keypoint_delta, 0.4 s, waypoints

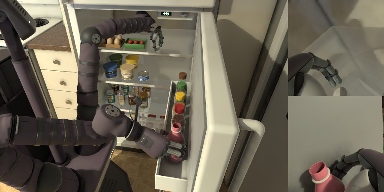R 93 559 495, 63 62 47, 60 0 -80, 57, tips 15 4 140, 24 76 141, 6 76 141, -9 32 71, -22 32 63. L 77 566 1305, 11 99 2, -50 8 -86, 46, tips 15 -12 139, 24 -73 140, 6 -74 140, -9 -32 69, -22 -32 62. Camera 585, -1 59 80, 100 2 0

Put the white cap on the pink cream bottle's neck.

R500500500511501487490501515t501532496i498484496m500484495r500500493l500501495 L500502501502499503497500495t500497500i500505500m500507500r500500501l500500501
